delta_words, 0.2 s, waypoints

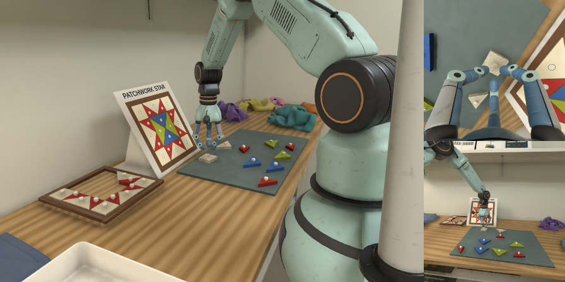R -10 353 981, 0 100 0, -84 1 54, 23, tips 0 -19 146, 17 10 146, -17 9 146. Base. Camera 419, 0 33 95, 100 -1 0

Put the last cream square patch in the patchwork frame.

R left 1 down 10 open 1t500500500i500500500m500500500
